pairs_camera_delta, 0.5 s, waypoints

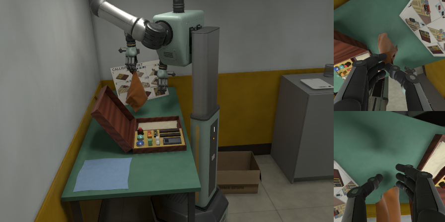R -46 -151 1980, -12 95 28, 32 30 -90, 29, tips 0 -24 145, 23 23 146, 0 23 146, -23 23 146. L -223 -288 1882, 5 91 41, 39 -40 83, 0, tips 0 -2 142, 23 -14 147, 0 -16 148, -23 -14 146. Base. Camera 858, -4 -90 -42

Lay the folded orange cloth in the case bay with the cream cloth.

R: position x=-36 y=-18 z=+7 rotation rx=-10.1 ry=-20.1 rz=+4.5 grip=+1 thumb thumb_x=+0 thumb_y=+0 thumb_z=+0 index index_x=+0 index_y=+0 index_z=+0 middle middle_x=+0 middle_y=+0 middle_z=+0 ring ring_x=+0 ring_y=+0 ring_z=+0 | L: position x=+0 y=+0 z=+0 rotation rx=+1.7 ry=+29.2 rz=+13.4 thumb thumb_x=+0 thumb_y=-12 thumb_z=-8 index index_x=+0 index_y=+0 index_z=+0 middle middle_x=+0 middle_y=+17 middle_z=-6 ring ring_x=+0 ring_y=+0 ring_z=+0 | base forward=+0 left=+0 turn_left=+0.0
